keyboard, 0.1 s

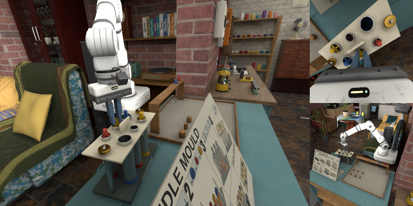R -133 227 423, 0 100 0, -75 0 -67, 12. Base. Camera 416, -2 39 92, 100 5 0

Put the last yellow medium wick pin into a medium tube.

> z10
